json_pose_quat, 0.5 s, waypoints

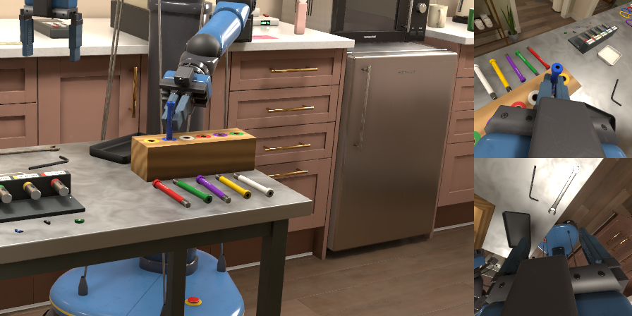R 561 -46 207, 0 0 -100, 0 -100 0, 94. L 595 229 105, 87 0 -50, 0 -100 0, 11. Camera 2024 706 489, -93 -22 -29, -25 97 6
{"right": {"position": [0.561, -0.046, 0.207], "rotation": [0.000, 1.000, 0.000, 0.000], "gripper": 0.094}, "left": {"position": [0.595, 0.229, 0.105], "rotation": [0.001, 0.866, -0.001, 0.500], "gripper": 0.011}}

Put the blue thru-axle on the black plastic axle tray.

{"right": {"position": [0.562, -0.046, 0.207]}, "left": {"position": [0.595, 0.229, 0.175], "rotation": [0.001, 0.867, -0.002, 0.499], "gripper": 0.000}}
